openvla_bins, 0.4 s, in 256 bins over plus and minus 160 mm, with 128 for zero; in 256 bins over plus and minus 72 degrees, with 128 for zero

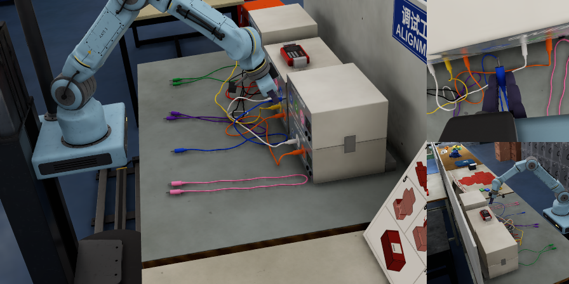R 175 -130 1592, 50 71 50, 13 50 -85, 11. Base. Camera 889, -11 -85 -51

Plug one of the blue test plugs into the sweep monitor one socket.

139 127 129 127 129 128 0 128 128 128
